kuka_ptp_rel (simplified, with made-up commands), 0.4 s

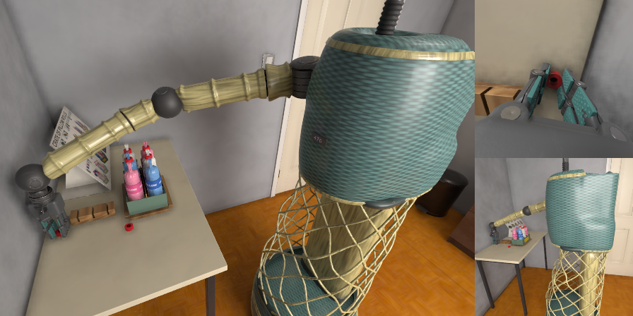R joints 77 31 81 44 94 71 -62, 971 -389 21, 0 1 -100, 97 -26 0, 25. Torso joints 735. Base. Camera 743 433 737, -44 -72 -54, -87 49 5

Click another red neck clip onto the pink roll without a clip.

PTP_REL {A1 0.96, A2 0.84, A3 -0.14, A4 1.73, A5 -0.08, A6 0.62, A7 0.87}
GRIP(15.2)
